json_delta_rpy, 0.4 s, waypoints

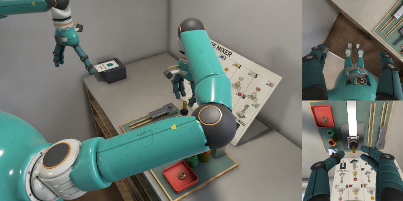R 506 -357 219, 0 0 -100, 56 83 0, 39, tips 0 -29 146, 12 27 147, -12 27 147. L 436 49 282, 0 0 -100, 0 -100 0, 126, tips 0 75 145, 12 -74 147, -12 -74 147. Base. Camera -107 -548 714, 69 37 -62, 45 -89 -3

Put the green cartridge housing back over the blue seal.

{"right": {"position": {"x": -50.9, "y": -39.4, "z": -4.1}, "rotation": {"roll": -0.1, "pitch": 0.2, "yaw": 0.0}, "grip": 0.33, "thumb": {"thumb_x": 0.0, "thumb_y": -1.7, "thumb_z": 0.0}, "index": {"index_x": 0.0, "index_y": 1.8, "index_z": 0.0}, "middle": {"middle_x": 0.0, "middle_y": 1.8, "middle_z": 0.0}}, "left": {"position": {"x": 0.0, "y": -0.2, "z": -0.1}}, "base": {"forward": -0.1, "left": 0.1, "turn_left": 0.0}}
